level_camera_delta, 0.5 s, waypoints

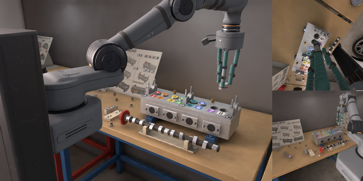R 354 298 924, 0 100 2, 52 1 -86, 34. Base. Camera 1359, 0 34 94, 100 0 0

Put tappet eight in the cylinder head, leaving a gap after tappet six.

R497499504500500499489 B501486500
